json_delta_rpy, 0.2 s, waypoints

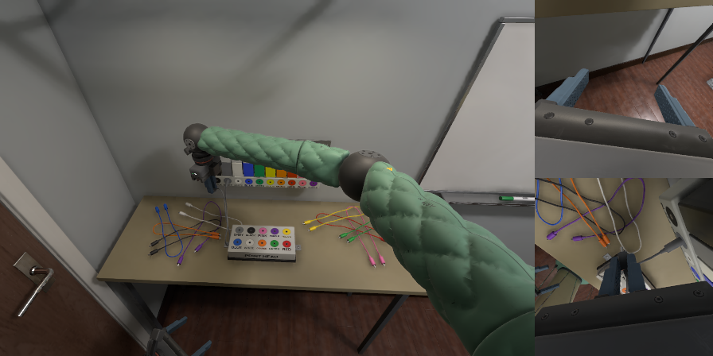R 811 237 1046, -3 -8 -100, 92 -40 0, 12. L 415 239 811, 71 -49 -50, -57 -82 0, 100. Base. Camera 145 9 1673, 76 3 -65, 4 -100 0

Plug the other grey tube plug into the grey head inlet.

{"right": {"position": {"x": -5.2, "y": -23.7, "z": 23.3}, "rotation": {"roll": -6.7, "pitch": 2.5, "yaw": 11.3}, "grip": 0.00}, "left": {"position": {"x": -0.1, "y": 0.1, "z": 0.0}}, "base": {"forward": 0.1, "left": 0.0, "turn_left": 0.0}}
